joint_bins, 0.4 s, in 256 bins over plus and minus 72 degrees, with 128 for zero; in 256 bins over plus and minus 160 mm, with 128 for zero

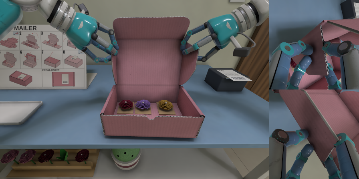R joints 38 37 -16 98 77 -75 -23, 536 -163 199, 30 72 -63, 37 52 77, 20, tips 0 -21 123, 9 0 119, 0 13 120, -11 0 119. L joints 39 23 -21 106 -127 77 -3, 522 68 200, 41 -65 -64, 44 -48 76, 20, tips 0 18 123, 12 0 119, 0 -16 120, -12 0 120. Torso joints 453. Base. Head 0 32. Camera 166 0 288, 85 0 -53, 0 -100 0

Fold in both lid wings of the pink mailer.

127 127 128 127 127 132 122 12 128 128 128 128 128 128 128 128 128 128 128 128 126 128 127 129 124 124 126 10 128 128 128 129 128 128 128 127 128 128 128 128 128 128 128 128 128 128
